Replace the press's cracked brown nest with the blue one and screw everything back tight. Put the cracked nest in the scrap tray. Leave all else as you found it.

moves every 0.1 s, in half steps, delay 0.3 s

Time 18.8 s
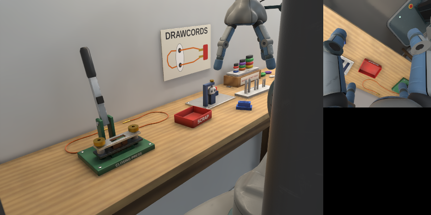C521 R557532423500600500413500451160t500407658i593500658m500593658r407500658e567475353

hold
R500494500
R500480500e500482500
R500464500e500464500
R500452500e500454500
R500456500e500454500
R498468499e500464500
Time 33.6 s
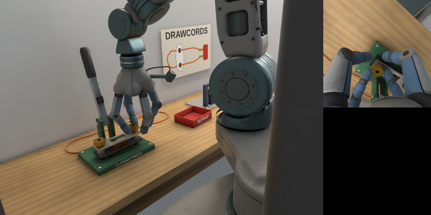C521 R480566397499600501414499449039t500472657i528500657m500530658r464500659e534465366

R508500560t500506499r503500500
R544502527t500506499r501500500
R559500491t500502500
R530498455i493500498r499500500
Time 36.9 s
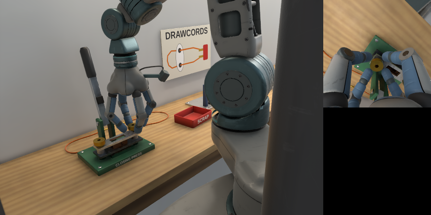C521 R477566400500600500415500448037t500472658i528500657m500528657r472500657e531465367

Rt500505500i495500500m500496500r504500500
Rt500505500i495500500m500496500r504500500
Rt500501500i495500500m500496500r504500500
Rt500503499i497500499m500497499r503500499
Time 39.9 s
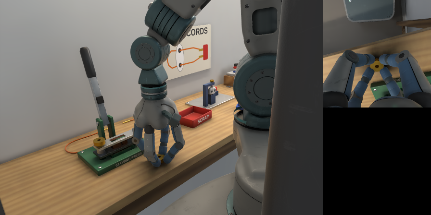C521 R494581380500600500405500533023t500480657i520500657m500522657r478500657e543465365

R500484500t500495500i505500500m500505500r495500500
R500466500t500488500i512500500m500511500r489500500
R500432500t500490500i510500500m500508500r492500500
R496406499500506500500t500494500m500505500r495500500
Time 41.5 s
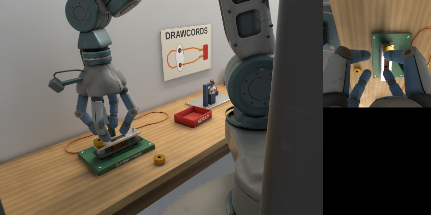C521 R462560381500600505525495597046t500467657i532500657m500533657r467500657e528467366

R496512502
hold
hold
hold
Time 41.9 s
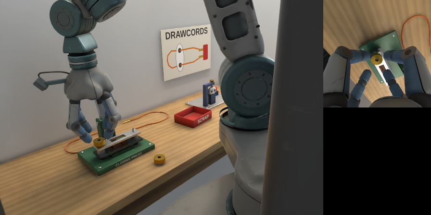C521 R457562383500600505549495587046t500467657i532500657m500533657r467500657e522468367

R500510500t500505500i495500500m500495500r505500500
R500522500
R500526500t500505500i495500500m500495500r505500500
R500524500t500505500i495500500m500495500r505500500
R500514500t500505500i495500500m500495500r505500500
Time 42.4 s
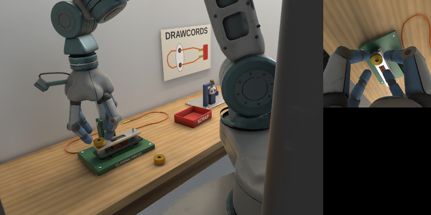C521 R457563383500600506548495587042t500470657i530500657m500531657r469500657e522468367

Rt500505500i495500500m500495500r505500500
Rt500505500i495500500m500495500r505500500
Rt500505500i495500500m500495500r505500500
Rt500500499i499500500m500499500r505500500
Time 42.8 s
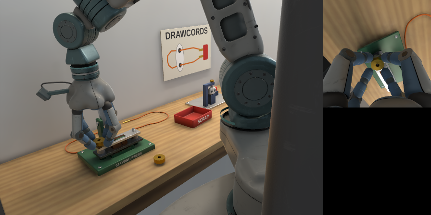C521 R457567383500600506548495587030t500476657i524500657m500525657r475500657e520469367

R500500500500496500500t500506497i491500496m500491496r508500496
R499502502500480500500t500517491i475500486m500475486r524500486
R499502502501458498500t500525486i463500475m500463475r536500475
R500500500501428496500t500520489i470500481m500470481r529500481
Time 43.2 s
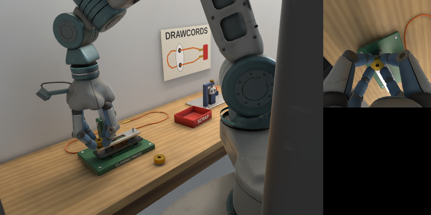C521 R457567383500600506548495588025t500478658i523500658m500523658r479500658e520469367

R500498500501402496500t500522487i467500478m500467478r532500478
R500498500501390496500t500524486i464500475m500463475r536500475
R500498500502388494500t500526484i461500471m500460471r539500471
R499498502501388491500
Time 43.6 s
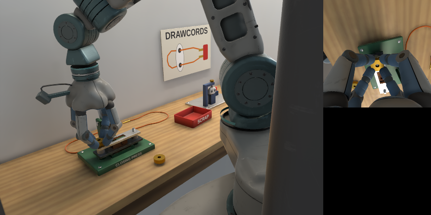C521 R457568383499600506511495599021t500480656i520500657m500521657r480500657e520469367

R499498502500388493500
R500498500502388494500
R500498500502388494500
R500498500502388494500
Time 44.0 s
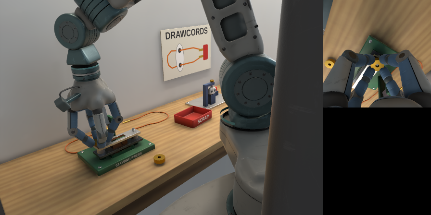C521 R457568383499600505436495577021t500481656i520500656m500520657r480500657e520469367

R500498500500388493500
R500498500500386493500
R500498500499388494500
R500498500496394495500e498508506
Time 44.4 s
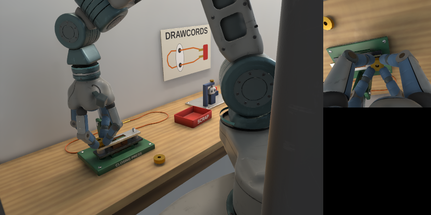C521 R457568383498600505400498506021t500481656i520500656m500520657r480500657e521468367

R499498502495408496500
R500498500497442498500
R500498500498478499500
hold
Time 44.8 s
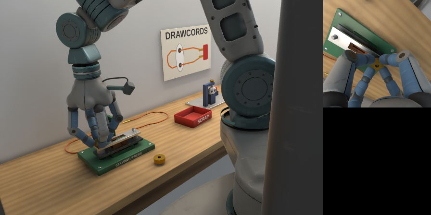C521 R457568383499600501425500434021t500480656i520500656m500520657r480500657e520470369

hold
hold
hold
hold
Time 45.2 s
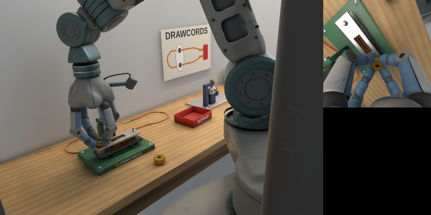C521 R457568383500600500437499422021t500480656i520500656m500520657r480500657e520470369

hold
R500496500
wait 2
R523496502t500514493i479500488m500478488r522500487
R538494498t500501500i499500500m500501500r499500500
R524494478t500497500i503500500m500502500r498500500
R497496460t500495500i507500501m500502499r500500499
R460500481t500492500i509500501m500504499r504500496
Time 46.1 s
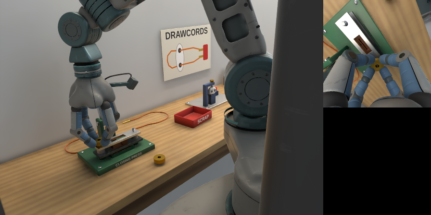C521 R458567383498600500437499422023t500481656i518500656m500523658r476500658e523469368

R448502517t500494501i507500501r507500496
R472502549t500499500r504500497
R513506554t500504500r500500499
R551504525t500502500m500501501r499500501
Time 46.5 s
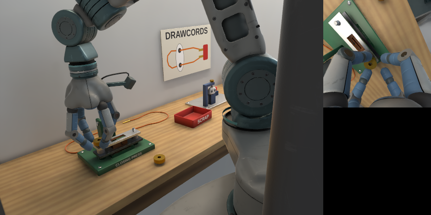C521 R455566381500600500436500423039t500468658i526500657m500526657r472500657e518470368

R558506488t500501500
R528504451m500498500r499500501
R487504446i499500500m500493498
R452502475m500497499
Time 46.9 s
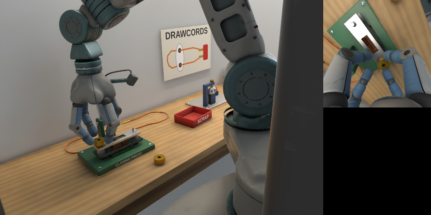C521 R460566385499600500437499422043t500472658i529500658m500534659r472500657e523469369

R443502510r508500498
R472500546
R510502554t500507498r501500500
R549500528
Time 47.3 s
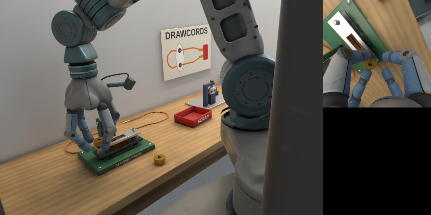C521 R455566381500600500436500423044t500466659i528500657m500528658r470500658e518470368

R559500493t500501500i492500498
R530502452t500499500
R492502443t500499500i499500499m500492498
R454502469
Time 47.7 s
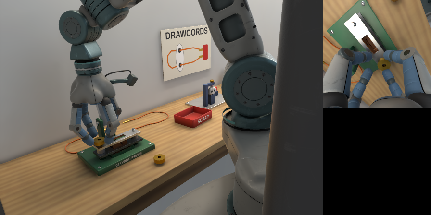C521 R460566385499600500437499422044t500472657i530500658m500535659r472500658e523469369

R443502508m500499499r509500497
R469500546
R503502557t500507498m500501500r502500499
R546500531i497500500m500499500r502500500
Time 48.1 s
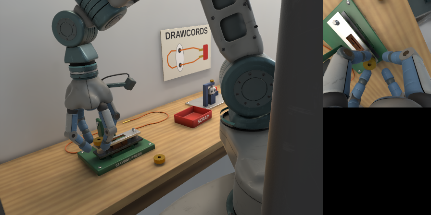C521 R455566381501600500436501423043t500465659i528500657m500528657r470500658e518469368

R561500497t500505498i485500495m500492497r508500497
R533500457t500508497i482500494m500484494r514500495
R498502442t500499501i500500501m500493498r497500501
R460502463t500496502i506500502m500497499e466510495
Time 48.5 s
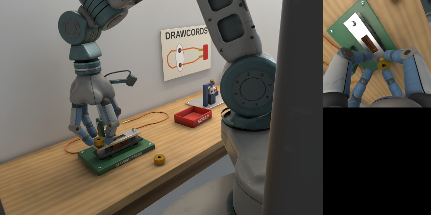C521 R460566386499600500437499422043t500473657i528500657m500535659r474500657e522469369

R444504496i508500503m500504502e450520508
R465500541m500503501r505500498
R498502558m500502501r502500499
R540500534t500504499
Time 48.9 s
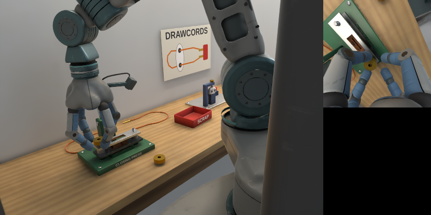C521 R455566380501600500436501423041t500466659i527500657m500526657r470500658e519470368

R559502503i492500498
R537500460t500500499i494500498
R503502441t500499500i498500499
R460500463t500499500m500494498r501500500
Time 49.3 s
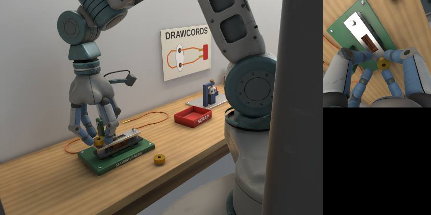C521 R459566386499600500437499422044t500472658i530500658m500535659r472500657e522469369

R442502495m500498499r508500498
R463500537i501500500r507500498
R493500557t500507498r502500499
R537500537t500506499m500501500
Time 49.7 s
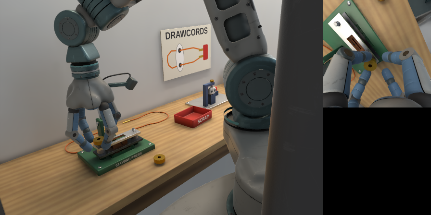C521 R456566380501600500436501423043t500466659i528500657m500528657r470500658e519470368

R560500509t500502500i493500499
R540500465t500499500i493500498
R509502440t500499500i498500499m500492498
R462500460i499500500
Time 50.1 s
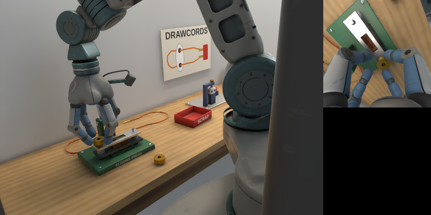C521 R459566386499600500437499422044t500473657i530500658m500535659r472500657e522469369

R441502489m500498500
R460500535r508500498
R488500558r502500500
R533502539t500506498
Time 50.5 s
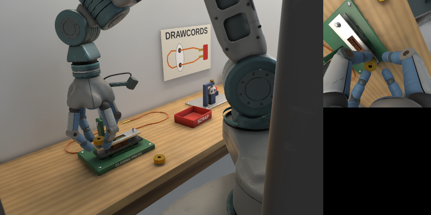C521 R456566380501600500436501423043t500466659i528500657m500528657r470500658e519469368

R558502512t500501500
R542500469i493500498
R514500443i498500499m500493498
R469500458m500493498
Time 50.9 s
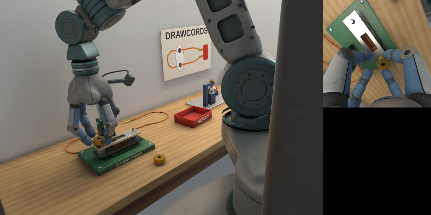C521 R459566386499600500437499422043t500472657i530500658m500535659r472500657e522469369

R442502485m500498499r507500498
R454502529r509500498
R483500557r503500499
R528500543t500507498
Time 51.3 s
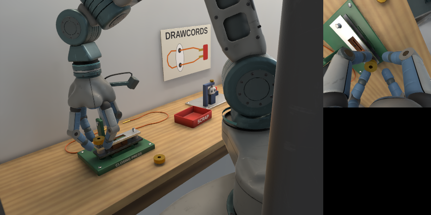C521 R456566379501600500436501423043t500467659i528500657m500528657r469500658e519469368

R559500518t500502499r499500500
R546500474i492500498
R519502442t500499500i497500499
R473500456i499500500m500492498
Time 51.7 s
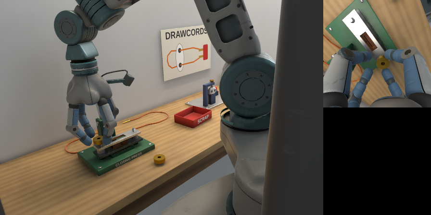C521 R458566387499600500437499422043t500472657i531500658m500534659r472500657e521469369

R442502481m500497499r507500498
R452502525i501500500m500499500r509500497e458518514
R477500555r503500499
R526500546t500507498
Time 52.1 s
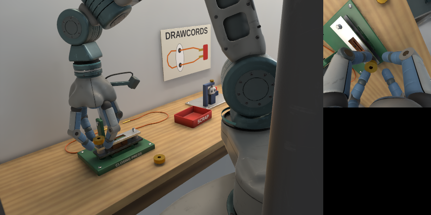C521 R456566379501600500436501423042t500467658i528500657m500528657r469500658e519469368

R556498521t500502500i494500499
R548500478i492500498
R524502446i497500499
R477500454i499500500m500492498
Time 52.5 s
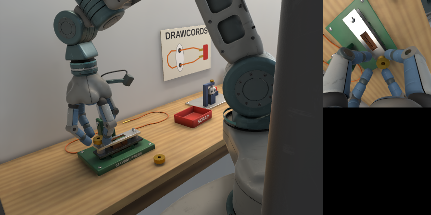C521 R458566387499600500437499422042t500472657i531500658m500533659r472500657e522470370

R448500472m500497499
R469500505m500499500r509500498
R499498529r503500499
R512500524t500507498r501500500
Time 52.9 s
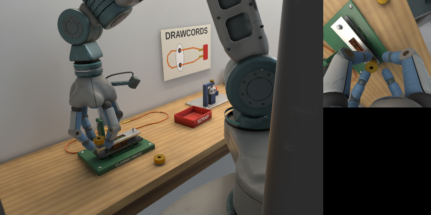C521 R457566379501600500436501423041t500468659i528500657m500528658r469500658e520469368

hold
Rt500501500
hold
R502500501t500499500
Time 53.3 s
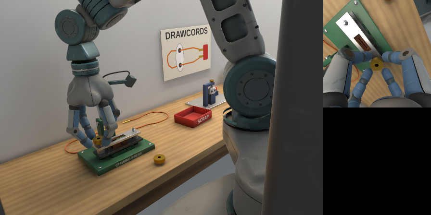C521 R457566383500600500437500422037t500472658i528500657m500528658r472500657e521469369

hold
hold
R500502503
hold
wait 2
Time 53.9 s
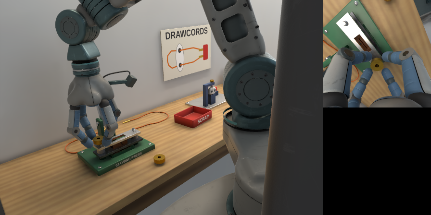C521 R457566383500600500437500422038t500471658i528500657m500528658r472500657e521469369

Rt500505500i495500500m500495500r505500500
hold
Rt500505500i495500500m500494500r505500500
Rt500505500i495500500m500494500r505500500
Rt500505500i495500500m500497500r505500500
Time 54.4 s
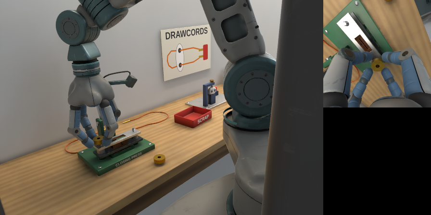C521 R457566383500600500437500422031t500475658i525500658m500525658r475500657e521470369

Rt500505500i499500500m500500499r501500500
Rt500504498i493500497m500492496r507500497
Rt500508495i486500493m500484492r514500493
R500498500t500509494i483500491m500481491r517500491
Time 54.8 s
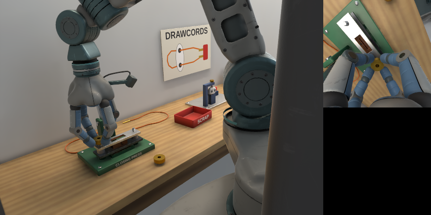C521 R457566383500600500437500422026t500479658i522500658m500523658r478500658e521469369

R500486500t500507496i487500494m500485494r513500494
R502474497500502500500
R515478483500512500500
R530486465500526500500t500507497m500485493
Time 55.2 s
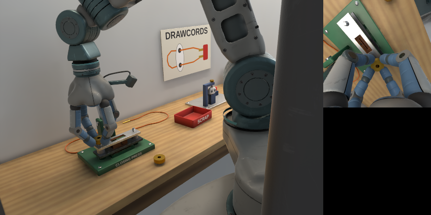C521 R457565383500600500437500422023t500480656i521500657m500522657r479500657e521469369

R553494440500544500500t500508497i485500493m500483492r515500493
R569500422500558500500t500510496i483500492m500481491r517500492
R565512424500558500500t500510495i482501491m500480490r518501491
R551530440498546499500
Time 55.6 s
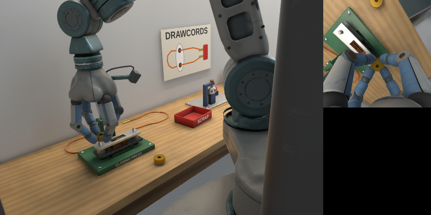C521 R464562376500600500424500435023t500480657i521500657m500522658r479500657e529467366

R527562466498526499500i482501491
R512584487498510499500i482501491
R502572497
R500546500
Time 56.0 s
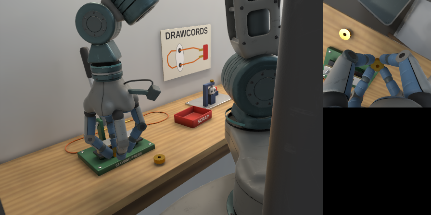C521 R474569364499600501407500463022t500480656i521500657m500521658r479500657e536466363

R501524498
R500514500
hold
hold
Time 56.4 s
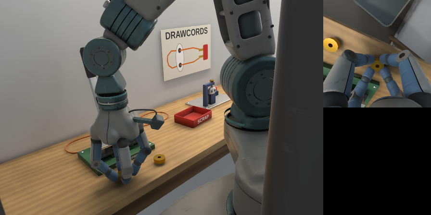C521 R475580363500600500407500464022t500480656i521500657m500521658r479500657e528467363

hold
R500500500
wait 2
R498500499
hold
Rt500509496i482501491r518501491
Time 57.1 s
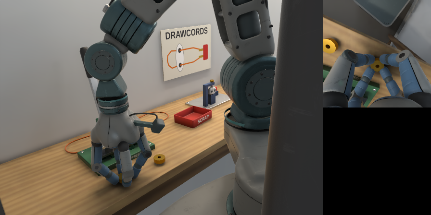C521 R475581363500600500407500464022t500480656i521500657m500521658r479500657e528467363

Ri482501491r518501491
Ri482501491r518501491
Rt500505498i491501496m500490495r509501496
R500502500t500500499i499500500m500501500r499500500
Rt500498500i502500500m500502500r498500500
R500500500t500496500i504500500m500504500r496500500
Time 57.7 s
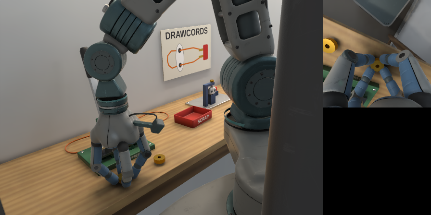C521 R474581363500600500407500464023t500480656i521500657m500522658r479500657e528467363

R500492500t500489501i511500500m500511500r490500500
R500478500t500476500i523500499m500523499r478500499
R500452500t500477501i523500500m500523500r477500500
R500422503500502500500t500485500m500516499
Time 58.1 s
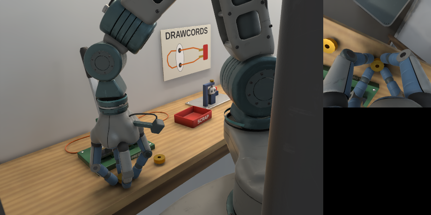C521 R474581363500600500407500464033t500474657i526500658m500526658r474500657e528467363

R495416521500510500500m500507500r492500500
R488436551500522500500
R478464581498536499500
R472486606498546499500
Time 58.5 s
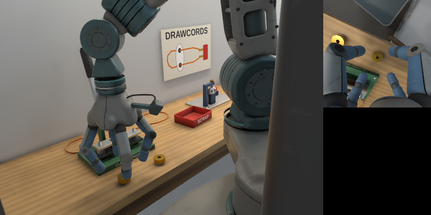C521 R474567365499600500406499466077t500452657i547500657m500548657r453500657e537466363

R472498606501546498500
R478502588503538500500
R486508557502526501500e478512521
R493518527e487512515
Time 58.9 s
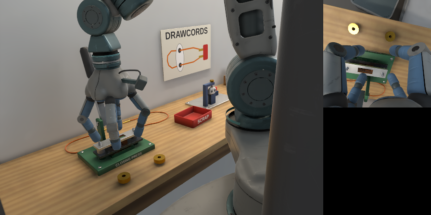C521 R469562384500600499400500495078t500452657i548500657m500549658r452500657e532467367

R498522506502504501500
R498514499
hold
hold
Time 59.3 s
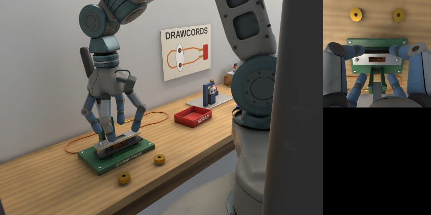C521 R467565392500600500400500507078t500452657i548500657m500549658r452500657e528469370

hold
hold
R500520500t500505500i495500500m500495500r505500500
R500540500
R500550500t500505500i495500500m500494500
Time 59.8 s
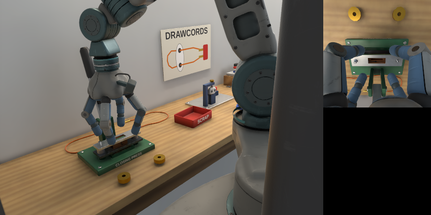C521 R467566392500600500400500507078t500452657i548500657m500549658r452500657e528469370

R500546500t500505500i495500500m500494500r505500500
R502528501t500505500i495500500m500494500r505500500
Rt500505500i495500500m500494500r505500500
R500500500t500499500i499500500m500494500r505500500
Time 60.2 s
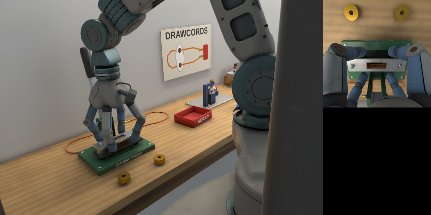C521 R467574392500600500400500507068t500457657i543500657m500543658r456500657e524470372

Rt500502499i497500499m500496499r503500499
Rt500507498i490500497m500489496r509500497
Rt500512497i482500495m500483494r515500495
Rt500513496i480500493m500481493r517500494
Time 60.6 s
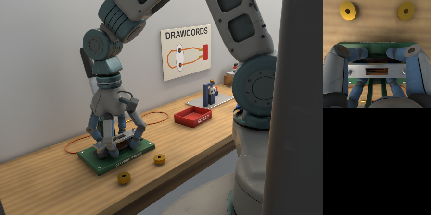C521 R467576392500600500400500507060t500460657i540500657m500539658r461500657e523471372

Ri482500494
hold
R500492500t500511497
R500478500
R500464500
R500454500
R500448500
